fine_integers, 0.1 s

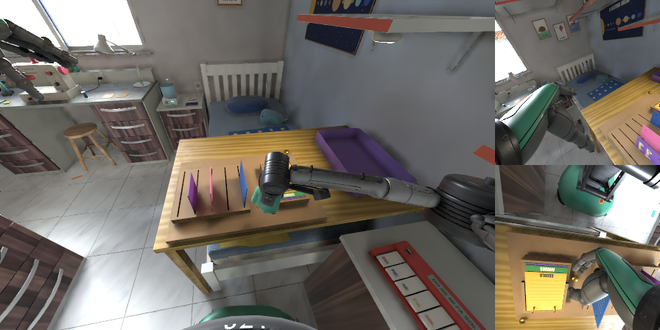R 427 -101 127, 79 -26 -55, -48 29 -83, 34, tips 15 22 125, 24 71 126, 6 72 126, -10 41 66, -22 40 59. L 491 387 456, 25 -42 -87, -95 6 -30, 96, tips 15 12 123, 21 -106 124, 4 -106 125, -13 -107 122, -28 -104 102. Base. Head -2 41. Camera 104 -2 555, 73 -2 -69, -3 -100 0
42724,-10057,12659,-12535,19737,-9727,3442,1487,2207,12460,2403,7120,12582,618,7178,12564,-981,4053,6603,-2166,3961,5892,49090,38685,45560,19488,-22227,7550,9600,1504,1200,12308,2111,-10568,12423,397,-10622,12529,-1255,-10688,12155,-2814,-10439,10221,0,0,0,-298,7114

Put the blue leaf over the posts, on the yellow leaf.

41960,-8733,13667,-10578,20665,-7863,3453,1500,2181,12462,2401,7129,12580,615,7188,12561,-986,4049,6554,-2066,3861,5992,49099,38685,45550,19493,-22228,7544,9600,1503,1195,12310,2112,-10562,12425,397,-10616,12531,-1257,-10692,12153,-2814,-10437,10222,0,17,2,-293,7112
